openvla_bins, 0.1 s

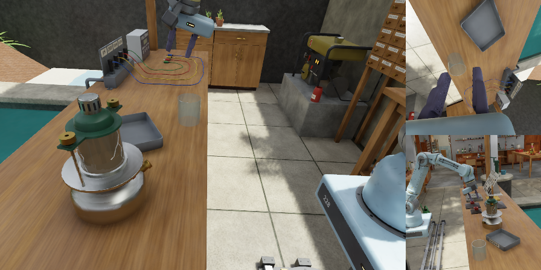R -75 -215 556, -35 69 64, -94 -24 -26, 37. Base. Camera 460, 5 -83 -55

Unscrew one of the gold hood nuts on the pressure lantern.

115 131 125 112 156 152 129 128 128 128
